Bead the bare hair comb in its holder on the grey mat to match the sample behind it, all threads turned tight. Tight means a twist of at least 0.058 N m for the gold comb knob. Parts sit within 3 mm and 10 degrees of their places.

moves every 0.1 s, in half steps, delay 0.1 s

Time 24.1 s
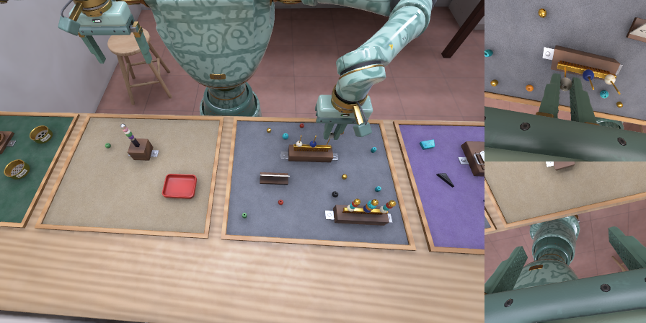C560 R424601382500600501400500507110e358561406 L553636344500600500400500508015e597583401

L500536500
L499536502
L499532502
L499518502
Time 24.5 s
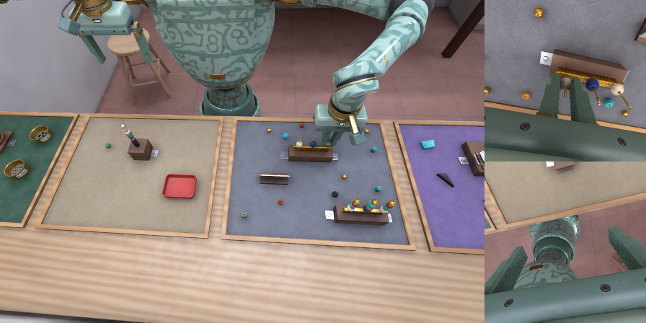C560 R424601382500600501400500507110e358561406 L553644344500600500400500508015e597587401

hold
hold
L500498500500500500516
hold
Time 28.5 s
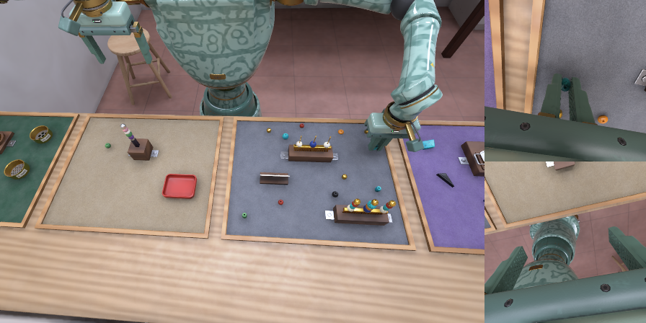C560 R424601382500600501400500507110e358561406 L590654346500600500400500508012e606592416

L441422494500500500500e493474482
L426432494
L415442494
L411452494
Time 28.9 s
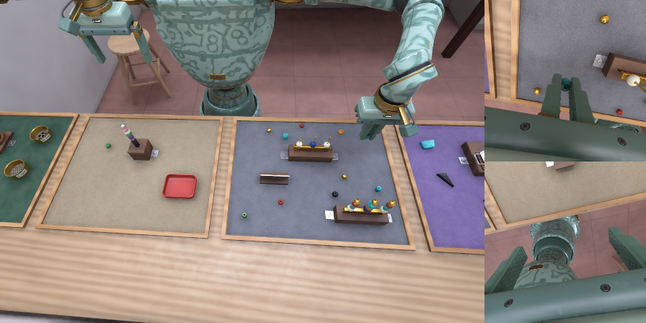C560 R424601382500600501400500507110e358561406 L576638345500600500400500508012e604587413

L411462494
L415470494
L434478496
L456486496
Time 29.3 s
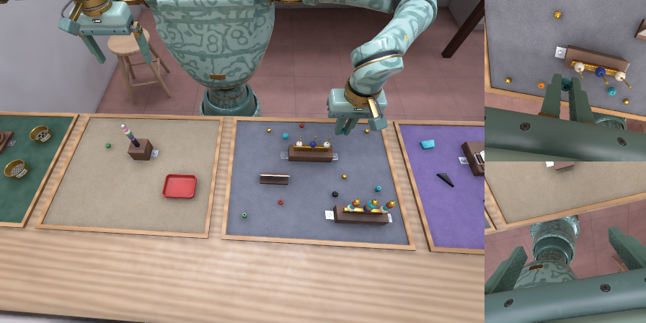C560 R424601382500600501400500507110e358561406 L557630344500600500400500508012e599583404

L478494499
hold
hold
hold
L500510500
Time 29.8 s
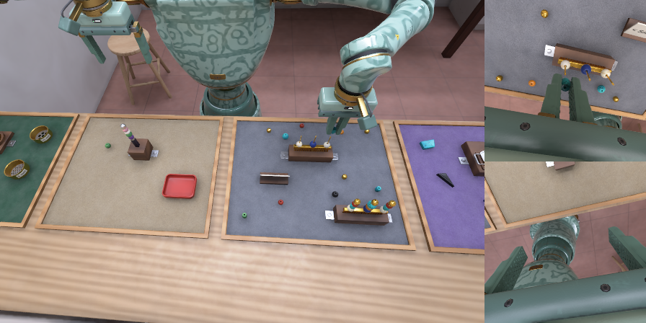C560 R424601382500600501400500507110e358561406 L553629344500600500400500508012e597581401

L499520502
L501520503
L501518503
L499516502
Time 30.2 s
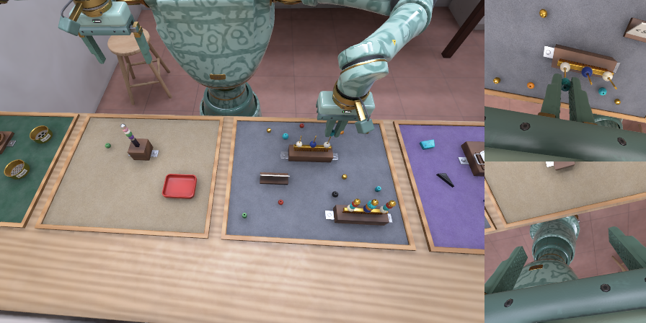C560 R424601382500600501400500507110e358561406 L553633344500600500400500508012e597583401

L500516500
L500522500
L499528502
L501528503
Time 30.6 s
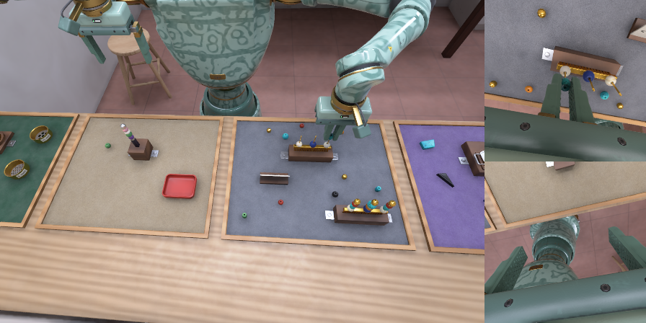C560 R424601382500600501400500507110e358561406 L553637344500600500400500508012e597584401

L501524503
L499514502
L500504500
hold
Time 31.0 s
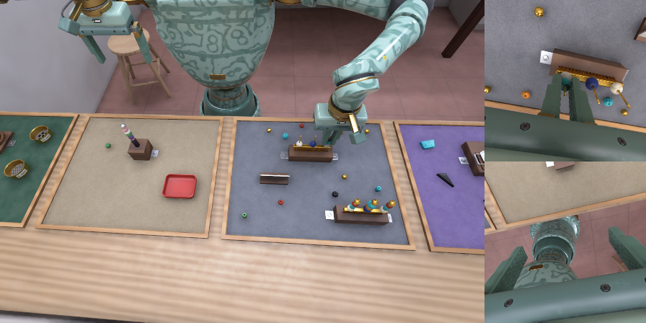C560 R424601382500600501400500507110e358561406 L553642344500600500400500508012e597587401

hold
L499498502500500500518
hold
hold
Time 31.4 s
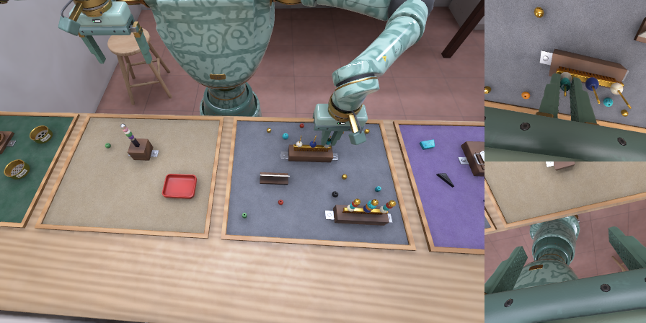C560 R424601382500600501400500507110e358561406 L553642344500600500400500508029e597587401

hold
L500496500
L500478500
L502456501
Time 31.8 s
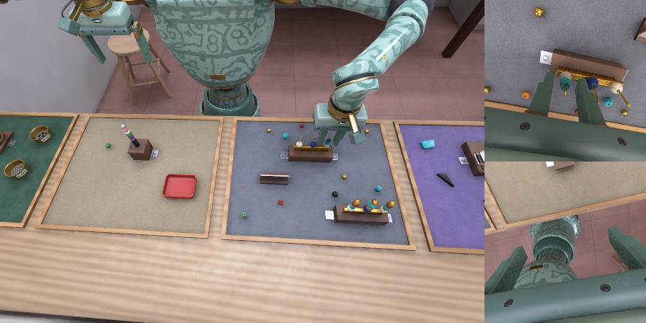C560 R424601382500600501400500507110e358561406 L553642344500600500400500508030e597587401

L509430510
L517420520
L535460539
L550514556
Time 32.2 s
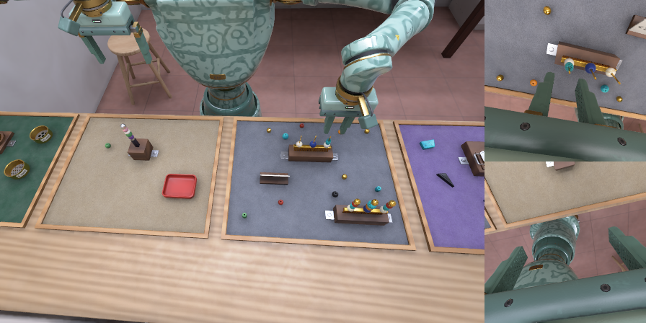C560 R424601382500600501400500507110e358561406 L555629346500600500400500508030e599582403

L552554561
L548574555
L542580549
L535576541
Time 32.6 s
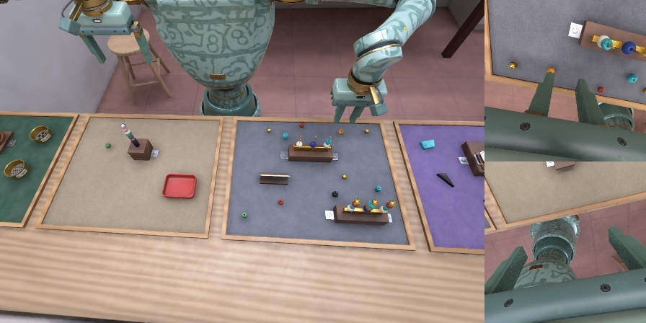C560 R424601382500600501400500507110e358561406 L566638358500600500400500508030e606587418

L524562530
L514544517
L505522509
hold
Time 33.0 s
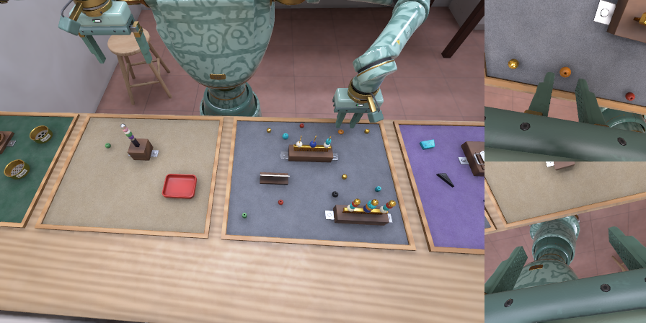C560 R424601382500600501400500507110e358561406 L572652364500600500400500508030e609590426

hold
hold
L498514499
L496530498
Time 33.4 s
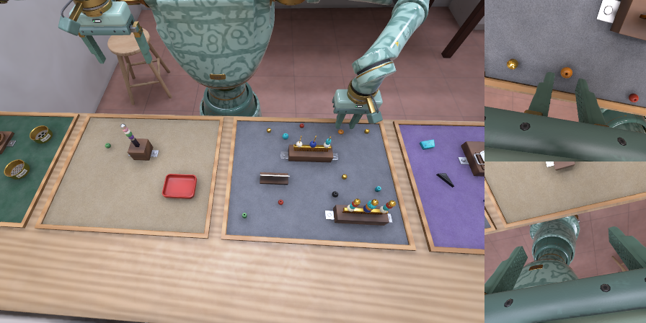C560 R424601382500600501400500507110e358561406 L572653365500600500400500508030e609590426

L497534501
L499530502
L499516502
L500504500
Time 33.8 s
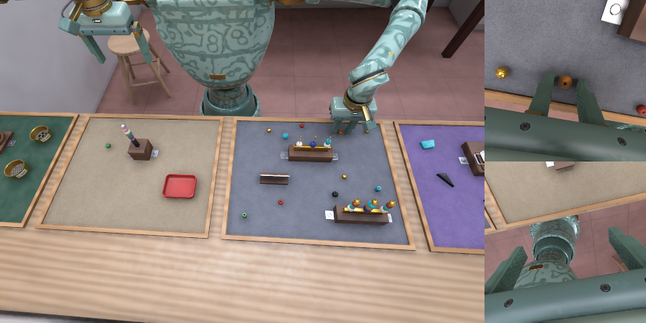C560 R424601382500600501400500507110e358561406 L571660365500600500400500508030e609591425

hold
hold
L499498502500500500470
hold
hold
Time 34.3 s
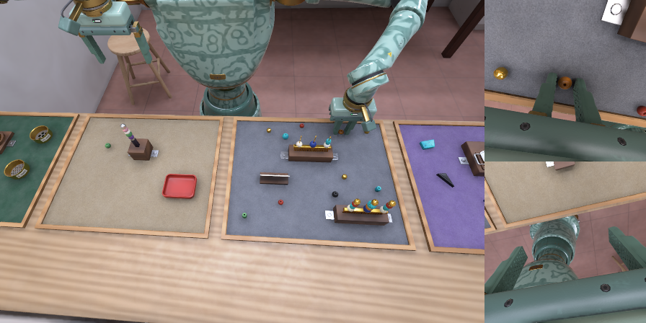C560 R424601382500600501400500507110e358561406 L571660365500600500400500508016e609592425

hold
L500496500
L498482499
L495462496
L487440490
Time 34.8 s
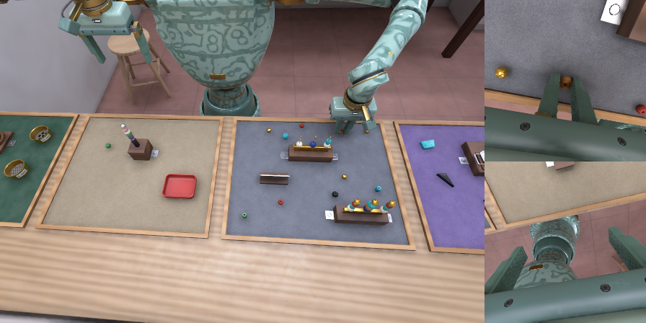C560 R424601382500600501400500507110e358561406 L571659364500600500400500508016e609591425

L475426483
L459424469500500500500e488474458
L447430460e478472440
L439438454
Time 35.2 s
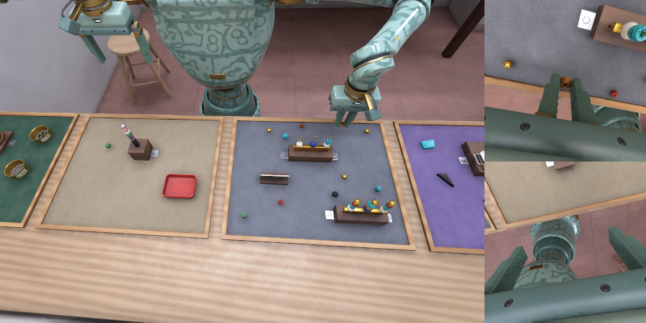C560 R424601382500600501400500507110e358561406 L565644360500600500400500508016e607588419

L434450452
L434458452
L436466455
L450476463
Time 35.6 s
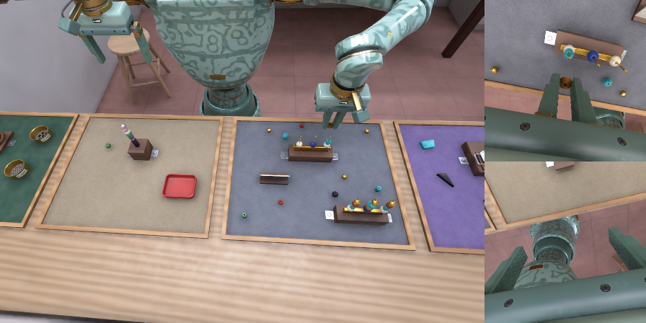C560 R424601382500600501400500507110e358561406 L551632350500600500400500508016e599582404

L467486475
L485494489
L496498498
hold
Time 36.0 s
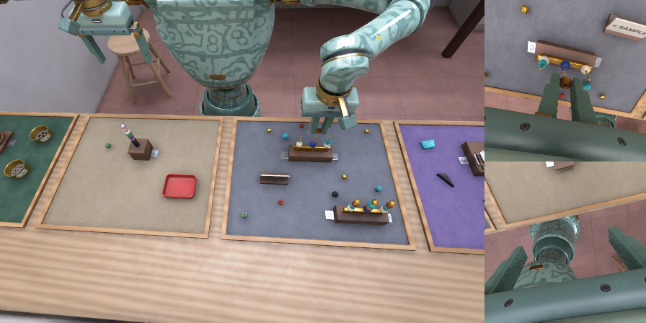C560 R424601382500600501400500507110e358561406 L544629344500600500400500508016e593580396

hold
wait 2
L500510504
L500520504
L499522502
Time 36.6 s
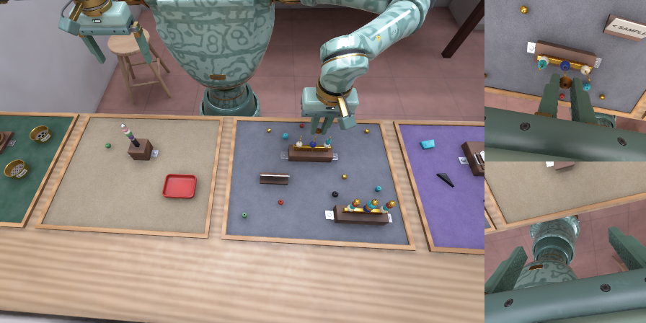C560 R424601382500600501400500507110e358561406 L544630344500600500400500508016e594581397

L499518502
L499516502
L499516502
L500520500
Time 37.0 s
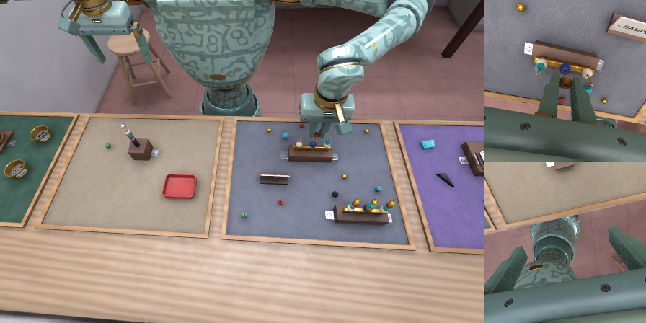C560 R424601382500600501400500507110e358561406 L543634345500600500400500508016e594582396

L500528500
L499530502
L501524503
L501514503
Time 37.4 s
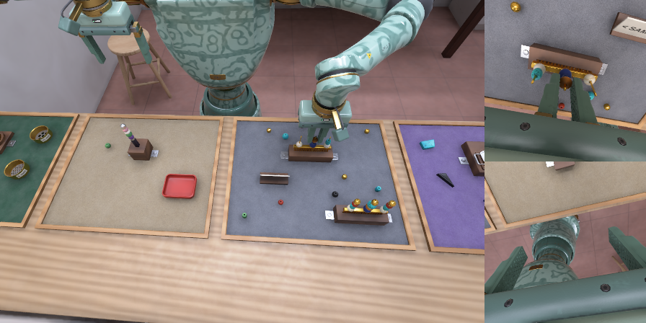C560 R424601382500600501400500507110e358561406 L543640344500600500400500508016e594585396

hold
hold
hold
hold
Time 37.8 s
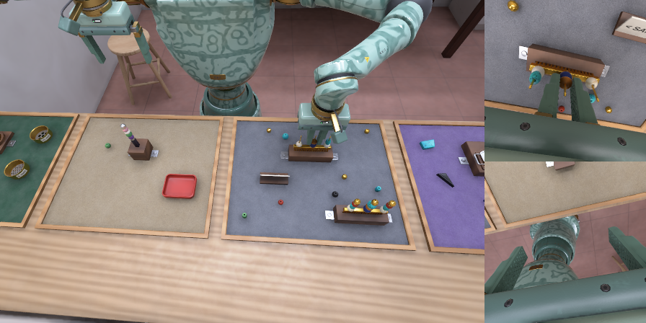C560 R424601382500600501400500507110e358561406 L544642345500600500400500508016e594586396

L500500500500500500514
hold
hold
L499498502
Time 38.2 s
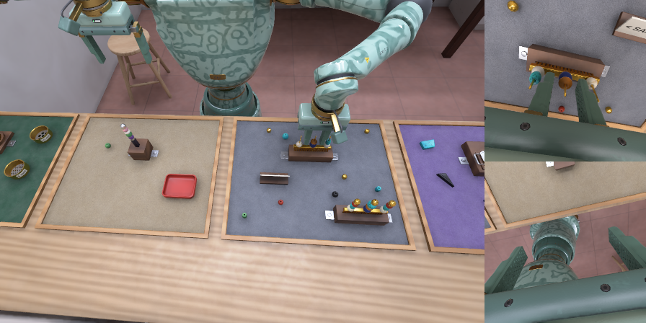C560 R424601382500600501400500507110e358561406 L544642345500600500400500508030e594586396

L499494502
L500480500
L501460498
L506436496
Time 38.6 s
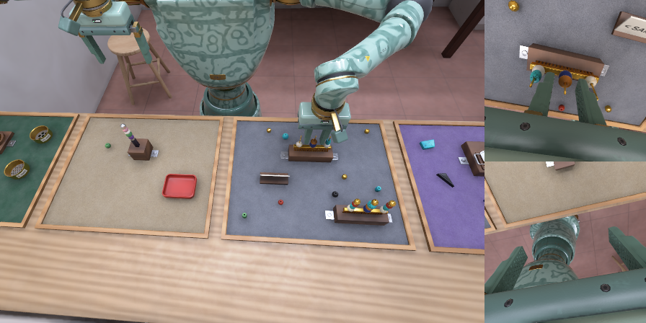C560 R424601382500600501400500507110e358561406 L544640345500600500400500508030e594585396

L517424490
L542450472
L565486456
L576520450
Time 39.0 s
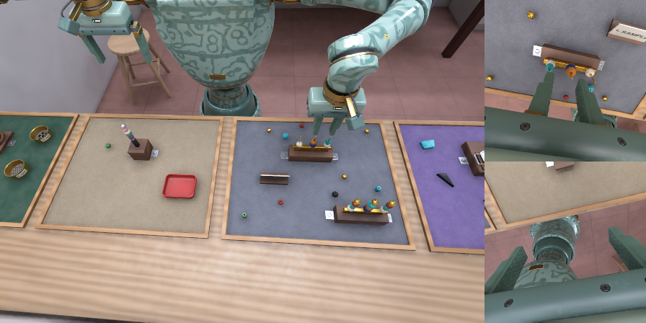C560 R424601382500600501400500507110e358561406 L548627341499600500400499508030e594580397

L576540450
L573548451
L576548450
L576548450
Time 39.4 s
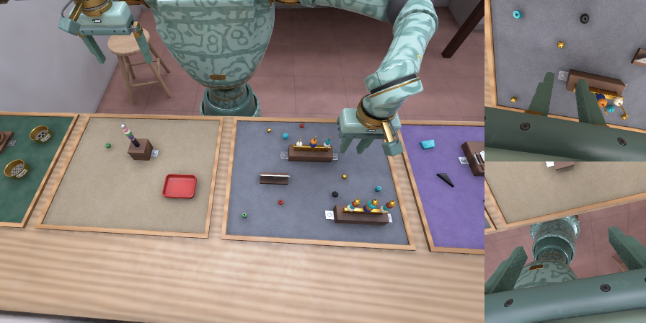C560 R424601382500600501400500507110e358561406 L564634330499600501400499508030e593584396

L573550451
L567552455
L559550460
L541544474
